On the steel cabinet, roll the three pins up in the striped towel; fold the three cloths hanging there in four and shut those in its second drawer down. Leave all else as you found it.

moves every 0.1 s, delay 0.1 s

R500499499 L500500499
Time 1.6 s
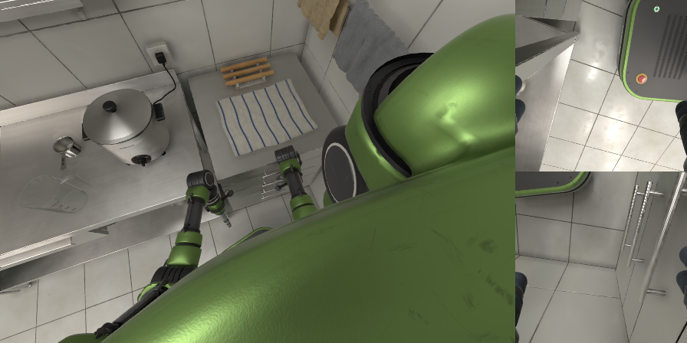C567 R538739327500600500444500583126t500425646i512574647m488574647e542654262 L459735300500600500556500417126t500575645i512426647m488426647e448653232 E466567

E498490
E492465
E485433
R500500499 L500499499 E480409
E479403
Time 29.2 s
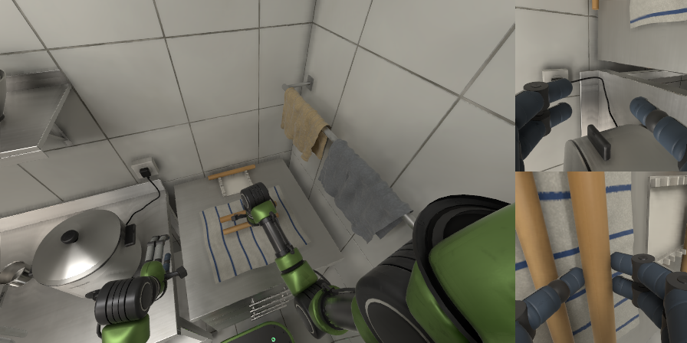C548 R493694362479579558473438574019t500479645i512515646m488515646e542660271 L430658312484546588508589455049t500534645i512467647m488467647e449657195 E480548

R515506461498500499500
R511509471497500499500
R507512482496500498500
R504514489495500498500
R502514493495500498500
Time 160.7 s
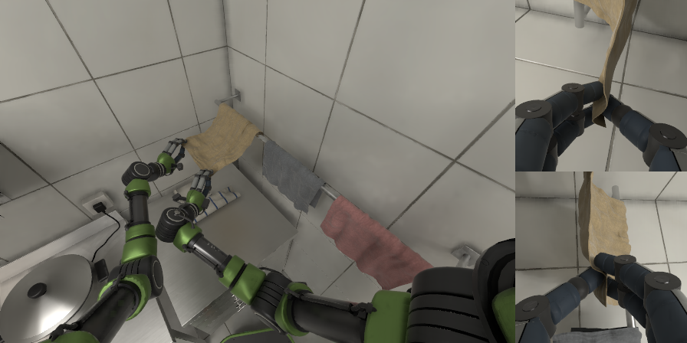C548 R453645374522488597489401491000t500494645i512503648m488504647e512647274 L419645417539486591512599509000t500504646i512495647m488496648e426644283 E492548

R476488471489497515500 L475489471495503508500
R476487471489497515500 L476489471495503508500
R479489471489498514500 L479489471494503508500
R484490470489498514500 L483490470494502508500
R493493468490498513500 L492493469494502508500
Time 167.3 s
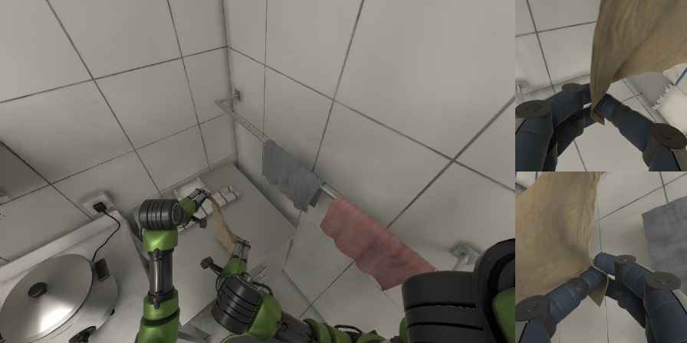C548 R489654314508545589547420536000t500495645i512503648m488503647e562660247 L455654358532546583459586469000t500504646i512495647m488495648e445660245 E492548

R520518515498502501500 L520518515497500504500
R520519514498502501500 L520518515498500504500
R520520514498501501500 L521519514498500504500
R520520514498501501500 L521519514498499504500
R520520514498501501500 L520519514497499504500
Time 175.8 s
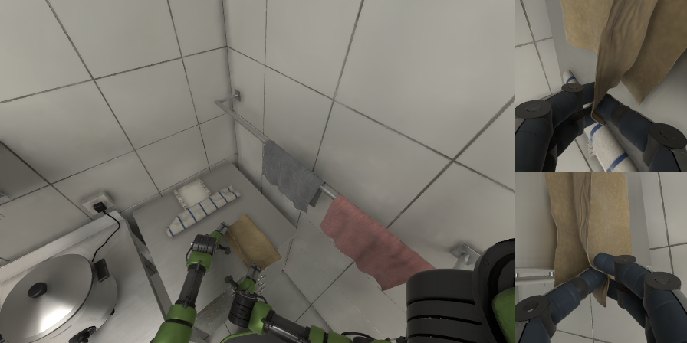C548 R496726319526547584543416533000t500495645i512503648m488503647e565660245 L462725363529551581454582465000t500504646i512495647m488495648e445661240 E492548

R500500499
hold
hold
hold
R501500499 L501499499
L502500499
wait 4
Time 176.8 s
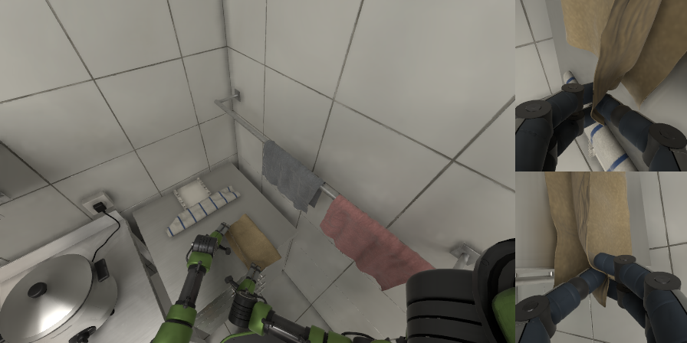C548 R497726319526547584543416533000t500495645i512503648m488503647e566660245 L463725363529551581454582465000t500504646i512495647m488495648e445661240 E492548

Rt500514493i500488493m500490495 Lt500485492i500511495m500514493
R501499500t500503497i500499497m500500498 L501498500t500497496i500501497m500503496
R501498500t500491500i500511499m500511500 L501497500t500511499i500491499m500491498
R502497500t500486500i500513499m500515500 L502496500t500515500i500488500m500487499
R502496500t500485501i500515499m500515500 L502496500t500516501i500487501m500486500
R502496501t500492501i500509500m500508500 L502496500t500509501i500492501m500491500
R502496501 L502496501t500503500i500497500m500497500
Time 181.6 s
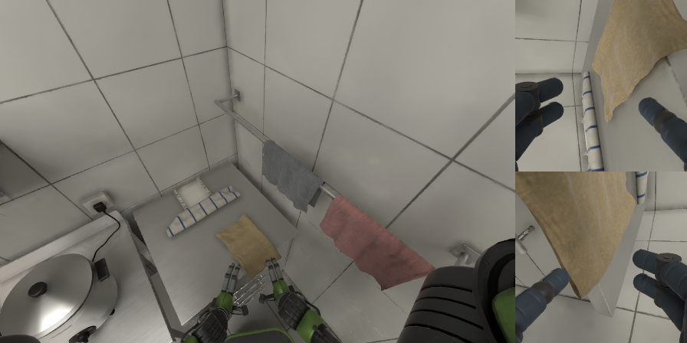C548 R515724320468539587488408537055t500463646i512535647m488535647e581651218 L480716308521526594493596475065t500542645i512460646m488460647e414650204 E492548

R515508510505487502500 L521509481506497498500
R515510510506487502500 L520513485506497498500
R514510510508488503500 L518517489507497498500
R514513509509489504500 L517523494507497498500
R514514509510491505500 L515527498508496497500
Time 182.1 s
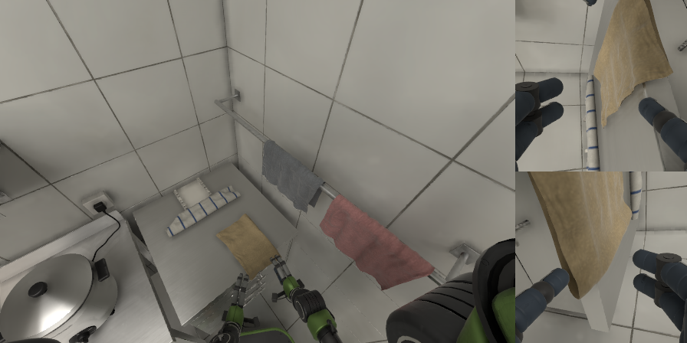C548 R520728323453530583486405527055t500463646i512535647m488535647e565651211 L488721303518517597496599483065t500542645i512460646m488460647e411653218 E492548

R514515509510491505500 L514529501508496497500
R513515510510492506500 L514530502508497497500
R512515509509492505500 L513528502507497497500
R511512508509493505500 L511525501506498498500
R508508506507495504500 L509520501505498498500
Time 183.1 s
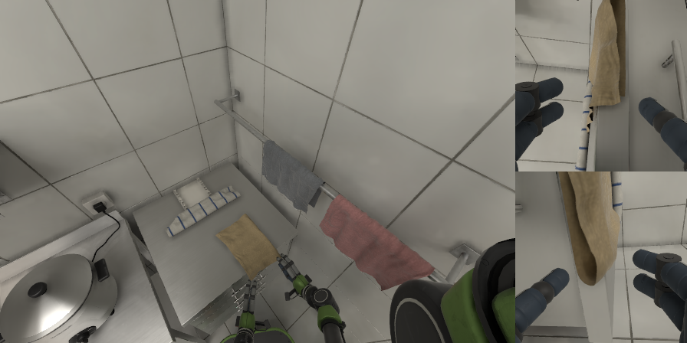C548 R526735328439511579494401508055t500463646i512535647m488535647e549656221 L495736304512502599502600498065t500542645i512460646m488460647e427659229 E492548

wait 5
L499500500
hold
hold
hold
R499501502
R497503506
R494505511
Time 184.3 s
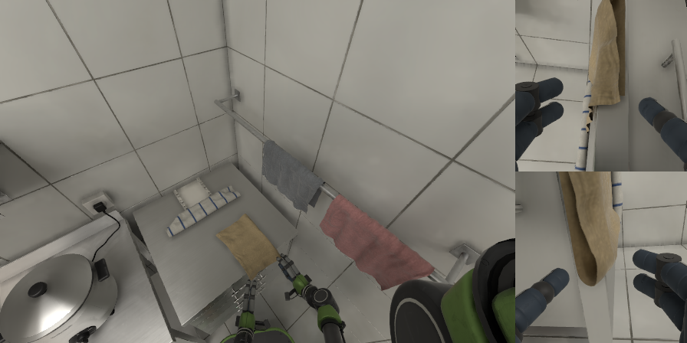C548 R526736329439511579494401508055t500463646i512535647m488535647e550656222 L495736304512502599502600498065t500542645i512460646m488460647e427659229 E492548

R492505514
R491504515
R490502515t500504500i500495500m500495500
R491500513t500505500
R493499510t500505500i500494500m500495500
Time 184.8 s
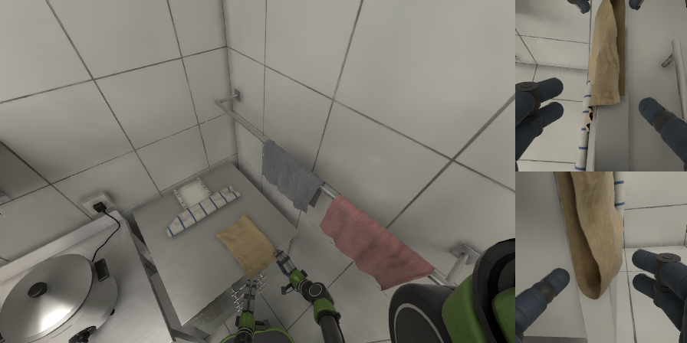C548 R522737334439511579494401508049t500466646i512532647m488533647e553658226 L495736304512502599502600497065t500542645i512460646m488460647e427659229 E492548

R496498506t500505500i500494500m500494500
R498498502t500506500i500494500m500494500
R499498500t500506500i500494500m500494500
R499498500t500506500i500494500m500494500
R500498499t500506500i500494500m500494500
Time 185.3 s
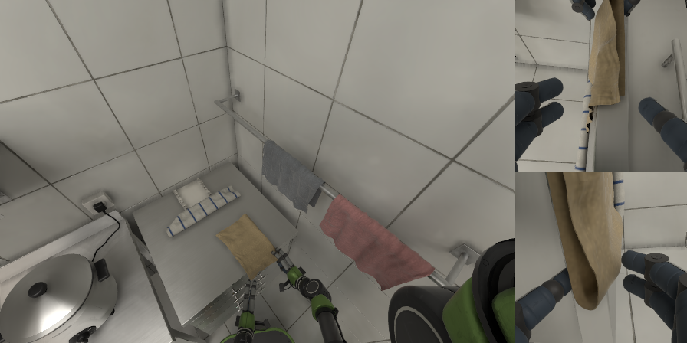C548 R521737336439511579494401508033t500474646i512524647m488525647e553658227 L495736304512502599502600497065t500542645i512460646m488460647e427659229 E492548

R500498499t500506500i500494500m500494500
R500498499t500506500i500494500m500494500
R500498500t500506500i500494500m500494500
R500498500t500506500i500494500m500494500
R500498500t500506500i500494500m500494500
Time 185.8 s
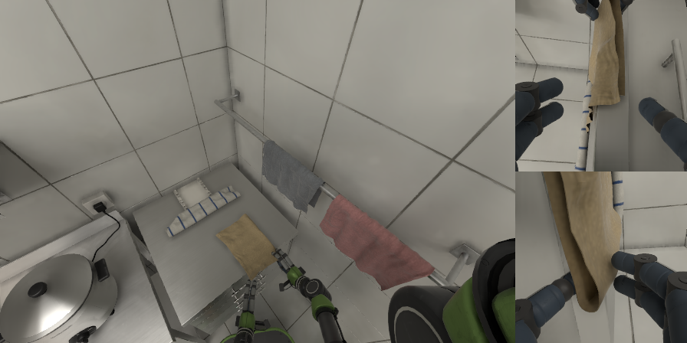C548 R521736336439511579494401509014t500484646i512515647m488515647e553658227 L495736304512502599502600497065t500542645i512460646m488460647e427659229 E492548

R500498499t500506500i500494500m500494500
R500497499t500506499i500493499m500494499
Rt500506499i500493499m500494499
R500497500t500505500i500494500m500494500
Rt500504500i500495500m500495500
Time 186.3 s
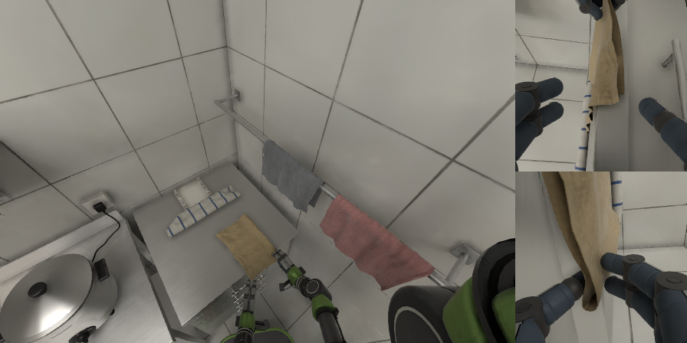C548 R521735336439511579494401509000t500491645i512507647m488508647e553658226 L495736304512502599502600497065t500542645i512460646m488460647e427659229 E492548

Rt500504500i500495500m500495500
Rt500506499i500493499m500493499
Rt500502499m500493499
Rt500509496i500492496m500493497
Rt500516493i500487494m500488494
Rt500521490i500484492m500485492
hold
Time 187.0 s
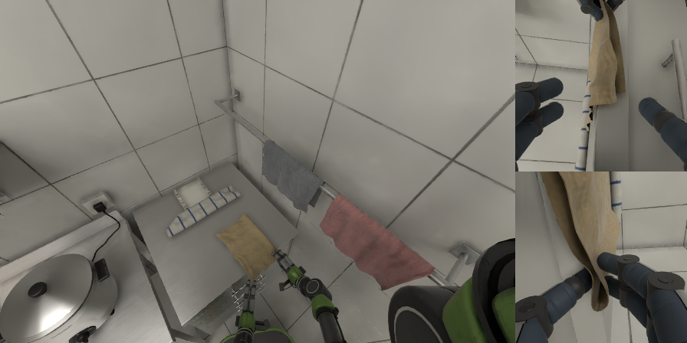C548 R521735336439511579494401508000t500492646i512505648m488505647e553658226 L495736304512502599502600497065t500542645i512460646m488460647e427659229 E492548

hold
R501499498
R503498497
R505498494501500501500
R507497492
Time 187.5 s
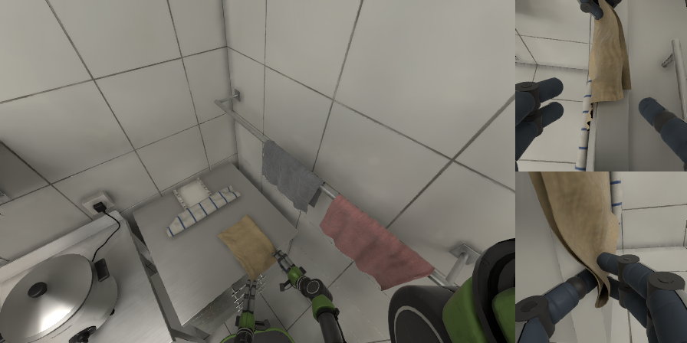C548 R522735335439510579494401508000t500493646i512505648m488504647e553658226 L495736304512502599502600497065t500542645i512460646m488460647e427659229 E492548

R508497491502500501500
R509496490
R509496490
R509496490501500501500
R507497492
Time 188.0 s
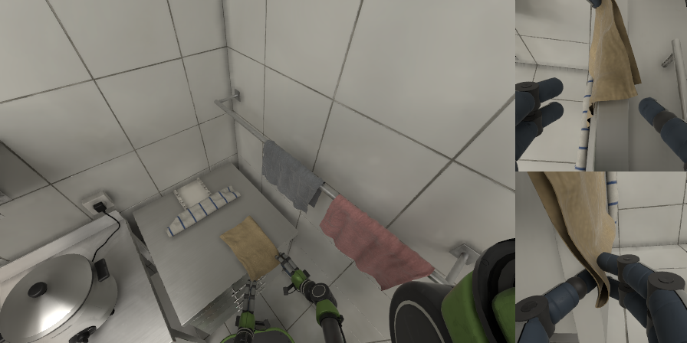C548 R525733332439509579495400507000t500493646i512505648m488504647e550657223 L495736304512502599502600498065t500542645i512460646m488460647e427659229 E492548

R506498494501500501500
hold
hold
hold
R500500499
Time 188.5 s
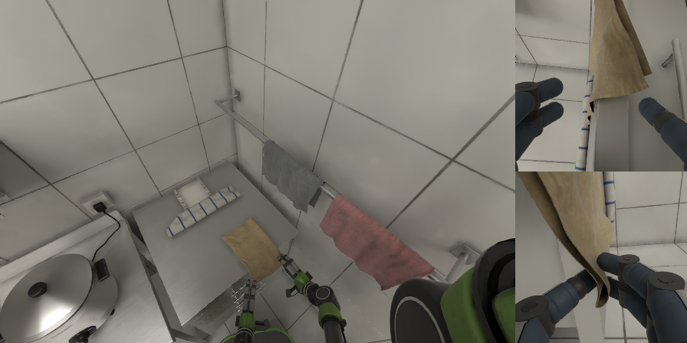C548 R527733330439507579496400506000t500493646i512505648m488504647e548656222 L495736304512502599502600497065t500542645i512460646m488460647e427659229 E492548

hold
hold
L502503501502500501500t500503500i500497500m500497500
L505506503503500503500t500505500i500495500m500495500
L510511506505500505500m500495500
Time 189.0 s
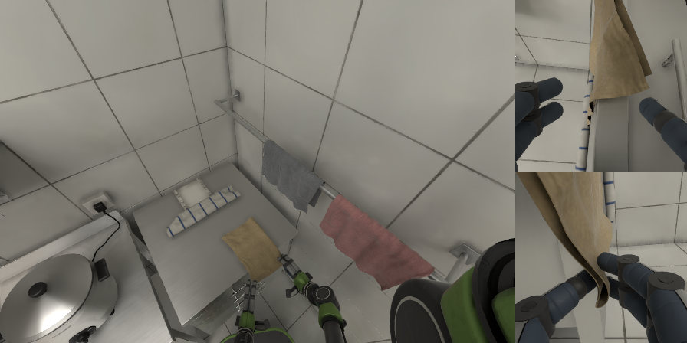C548 R527733330439507579496400506000t500493646i512505648m488504647e549656222 L495737304512501599501600499069t500544645i512458646m488458647e429660229 E492548

L512514508507500506500
L513514510507500506500
L512513512507500505500
L508509515
L505505517
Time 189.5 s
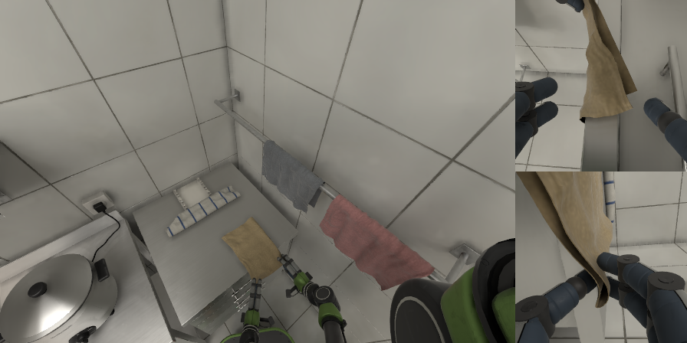C548 R527733330439507579496400506000t500493646i512505648m488504647e548656222 L500742309513493599494599508074t500546645i512455646m488455647e443661234 E492548

L502502518
L501501519
L500501519
L500500519
L500500516
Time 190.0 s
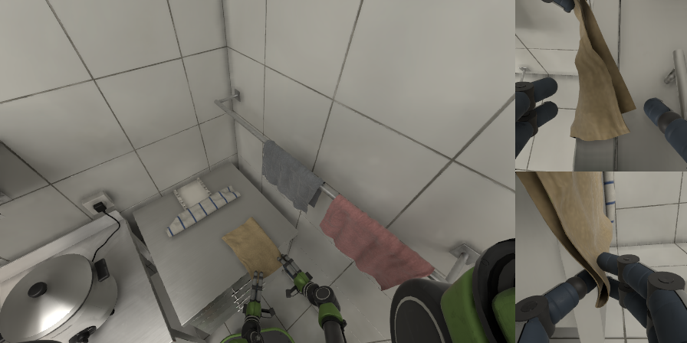C548 R527733330439507579496400506000t500493646i512505648m488504647e548656222 L500743316513492599494599509074t500546645i512455646m488455647e448661236 E492548

L500500513
hold
hold
hold
hold
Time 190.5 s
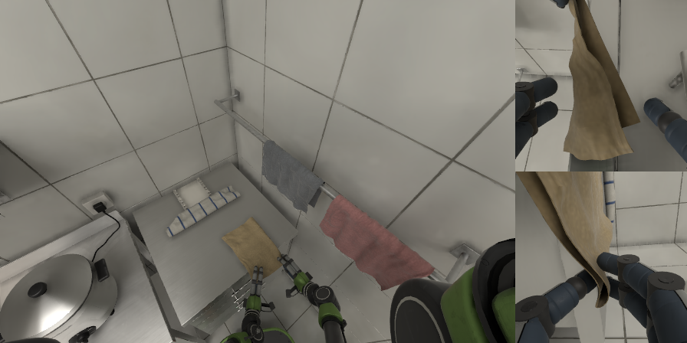C548 R527733330439507579496400506000t500493646i512505648m488504647e548656222 L500743320513492599494599508074t500546645i512455646m488455647e449661237 E492548

L500499500t500499500i500501500m500501500
L500498500t500496500i500504500m500503500
L500498499
L500498499t500496500m500503500
L500498499t500491500i500507500m500507500
L500497499t500495500i500505500m500505500
Lt500496500i500505500m500505500
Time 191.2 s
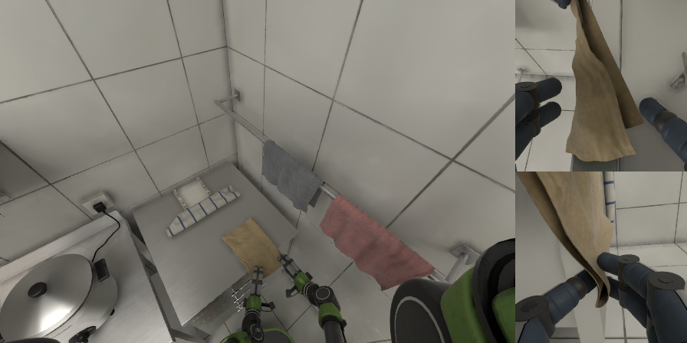C548 R527733330439507579496400506000t500493646i512505648m488504647e548656222 L500742320513492599493599508061t500539645i512461646m488460647e448661237 E492548

L500497499t500497500
Lt500492499i500506500m500506500
L500498499t500495500i500505500
L500498498i500505500m500505500
L501497498t500498500i500502500m500502500
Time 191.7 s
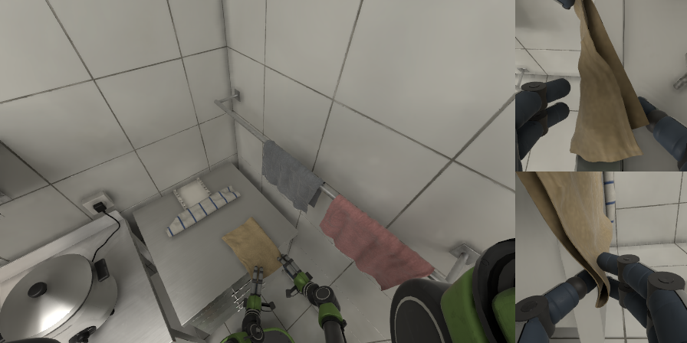C548 R527733330439507579496400506000t500493646i512505648m488504647e548656222 L500741319513493599494599508047t500532645i512468646m488467647e447661236 E492548

L501497498t500492499i500506499m500506499
L502497497t500495500i500505500m500505500
L502498497m500505500
L502498496t500497501i500504501m500504501
L502498496i500504500m500505500
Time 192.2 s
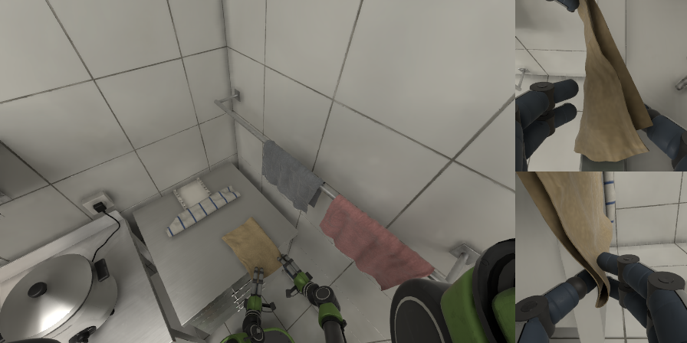C548 R527733330439507579496400506000t500493646i512505648m488504647e548656222 L501740319513493599494599508037t500527645i512473646m488473646e447661236 E492548

L503498496t500496499i500503499m500503499
L503497496t500491497i500507498m500507498
L503497496t500495500i500504500m500505500
Li500503501m500503501
L502499497t500499502i500502501m500503501
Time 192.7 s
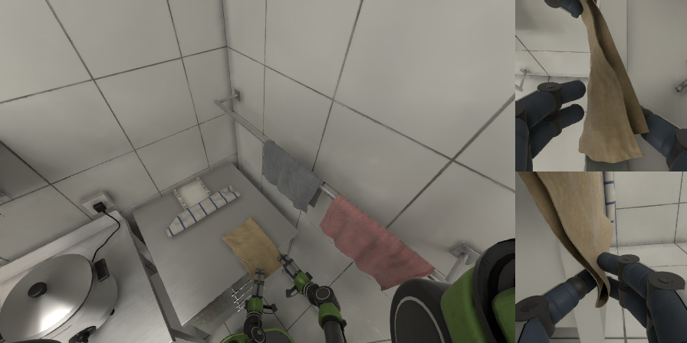C548 R527733330439507579496400506000t500493646i512505648m488504647e548656222 L502740317513493599494599508022t500519645i512480646m488480646e446661235 E492548

Lt500498501i500504501m500504501
L502499497t500495500i500505500m500505500
Li500505500m500505500
L502499497t500497499i500502499m500502499
L502500496t500493497i500505498m500506498
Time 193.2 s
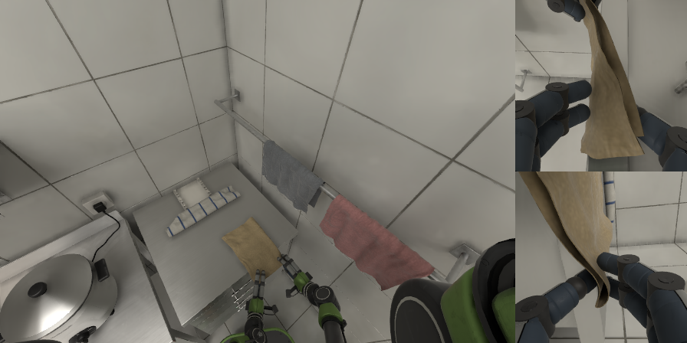C548 R527733330439507579496400506000t500493646i512505648m488504647e548656222 L503739316513492599493599508012t500514645i512485646m488485647e446661235 E492548

L502500496t500495500i500505500m500505500
L502499497t500497501i500503501m500504501
L501499498t500499502i500503501m500503501
Lt500497500i500504500m500505500
Lt500495500i500505500m500505500
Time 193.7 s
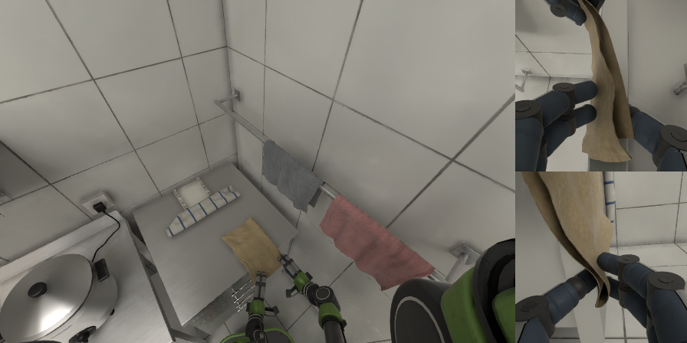C548 R527733330439507579496400506000t500493646i512505648m488504647e548656222 L504739315513492599494599508003t500510646i512489647m488490647e446661235 E492548

Lt500495500i500505500m500505500
Lt500495500i500505500m500506500
Lt500494500i500506500m500507500
Li500506499m500507499
Lt500495497i500504498m500506497
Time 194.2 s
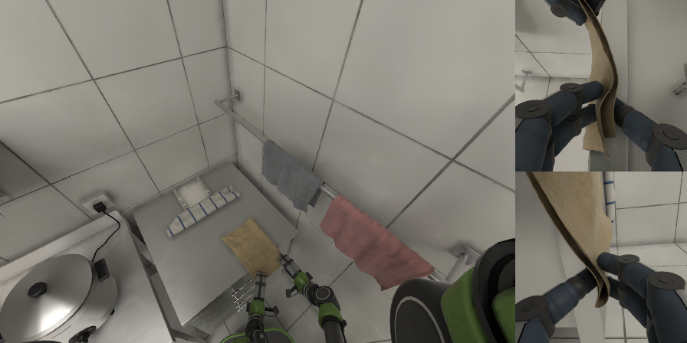C548 R527733330439507579496400506000t500493646i512505648m488504647e548656222 L504739315513492599494599508000t500507648i512494648m488494649e446661235 E492548

Lt500487494i500510496m500512495
Lt500481490i500514493m500516492
R499498500499500499500 L499497500499500499500t500479490i500516493m500518492
R498495501497501497500 L499493501497500498500
R496491503494501495500 L497487502495500496500
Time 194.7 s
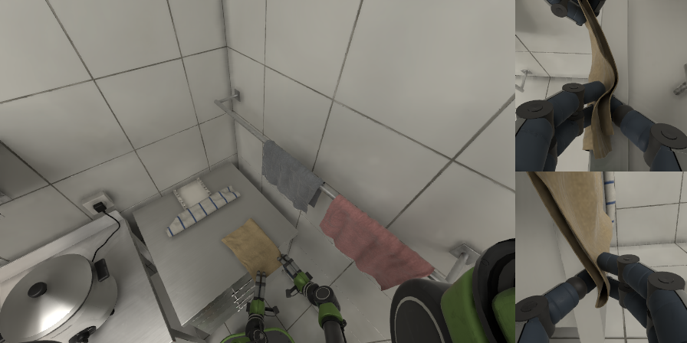C548 R526733330439509579495400507000t500493646i512505648m488504647e549656221 L503739316513493599494600507000t500506647i512495648m488495648e445661235 E492548

R494486506492502493500 L496481503492500494500t500480489
R493483507490503491500 L495476504490500493500
R492481508489503490500 L494473505489500492500
R493481508488503490500 L495472505489500491500
R494480509488504489500 L495471505489500491500
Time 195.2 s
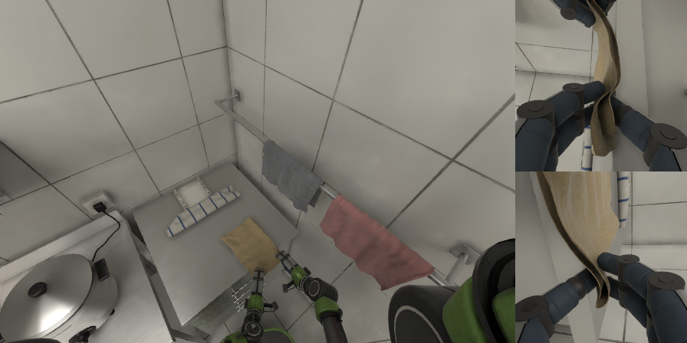C548 R524727333443526578484404521000t500493646i512505648m488504647e554655217 L502730318512506599504600494000t500506647i512495648m488495648e433660228 E492548

R495478508488504489500 L496470504489500490500
R496475507489504490500 L496469503489500490500
R497472505490504490500 L497468502489500490500
R498469503491503491500 L498466501489500491500
R498467502491503491500 L499465501489501491500
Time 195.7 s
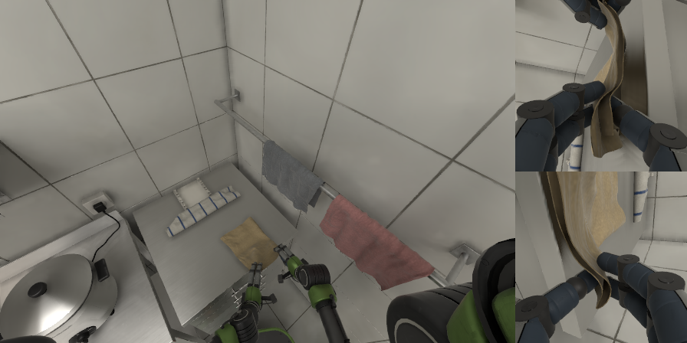C548 R522718335452546575472411536000t500493646i512505648m488504647e560655218 L500718319514520597517596478000t500505647i512495648m488495648e426658221 E492548

R499466501492503491500 L500465500489501491500
R499465501492503491500 L500465500488500490500
R499466500492503491500 L500466500488500490500
R499466500492503492500 L500466501488500491500
R499468500492503492500 L500468501490500491500
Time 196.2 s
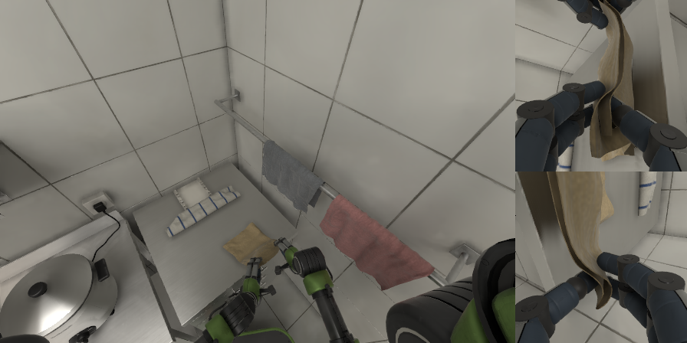C548 R522705336462559571463420547000t500493646i512505648m488504647e562656222 L500705319517534593529588463000t500505647i512495648m488495648e424657215 E492548

R499474501494502493500 L500474500492500493500
R499481500495502495500 L500481499494501495500
R500488500 L500488499496501497500
hold
hold
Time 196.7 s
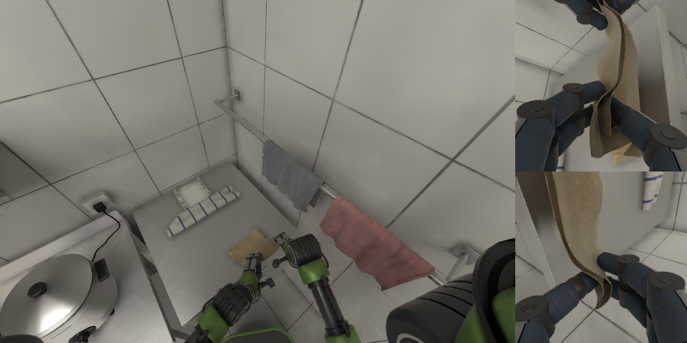C548 R522697336468566567459426553000t500493646i512505648m488504647e562658227 L500698319521540589535582455000t500505647i512495648m488495648e425656213 E492548

hold
hold
hold
hold
R499500500
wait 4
R501497498499500499500 L501498498499500499500
R503494496498500498500 L502496497498499498500
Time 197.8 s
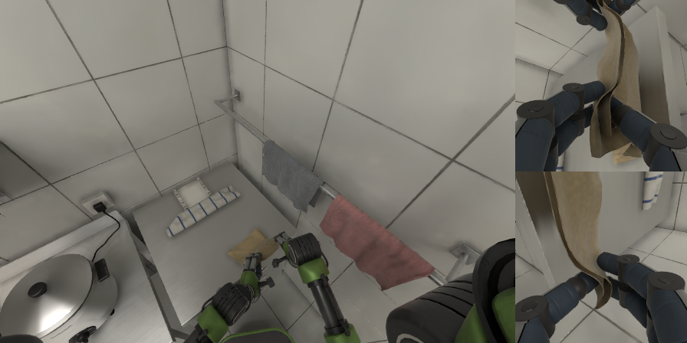C548 R522697336468567567459426554000t500493646i512505648m488504647e562658227 L500698319521540589535582455000t500505647i512495648m488495648e425656213 E492548

R505489493497500497500 L503493496496499497500
R506487492496500497500 L503491495495500496500
R506488492496500497500 L503491496495500496500
R504493494497500498500 L502495496496500497500
R502502497497500498500 L501502498496500497500
